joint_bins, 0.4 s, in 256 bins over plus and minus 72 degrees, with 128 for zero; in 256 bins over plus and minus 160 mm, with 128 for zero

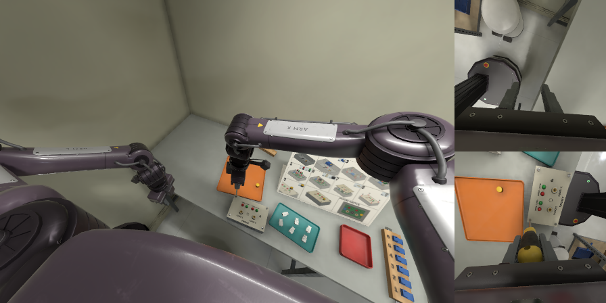R joints 96 -6 -109 82 -72 9 75, 420 92 200, -1 -1 -100, -98 -22 1, 33. L joints 85 87 -122 121 -57 -18 35, 291 366 103, 0 0 -100, 99 12 0, 42. Torso joints 829. Base. Head 20 50. Camera 127 30 755, 60 22 -77, 34 -94 0

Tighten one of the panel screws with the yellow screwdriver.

130 127 126 129 131 130 145 1 128 128 128 128 128 128 128 98 128 128 128 128 128 128
